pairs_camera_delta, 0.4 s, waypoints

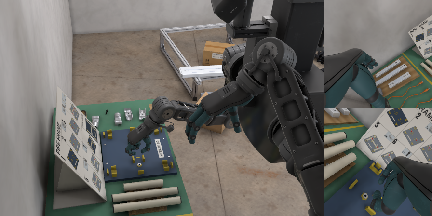R -95 185 1498, -5 80 59, -93 18 -32, 9, tips 17 30 107, 18 64 108, 6 43 74, -10 40 66. L 124 53 887, -3 82 58, 98 -8 16, 96, tips 15 12 123, 21 -106 124, 4 -106 125, -13 -107 122. Base. Camera 1848, 2 -82 -58

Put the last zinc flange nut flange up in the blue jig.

R: position x=+4 y=-1 z=+1 rotation rx=+0.0 ry=+0.0 rz=-0.1 grip=-1 thumb thumb_x=+0 thumb_y=+0 thumb_z=+0 index index_x=+0 index_y=+0 index_z=+0 middle middle_x=+0 middle_y=+0 middle_z=+0 ring ring_x=+0 ring_y=+0 ring_z=+0 | L: position x=+0 y=+0 z=+0 | base forward=+2 left=+0 turn_left=+0.0
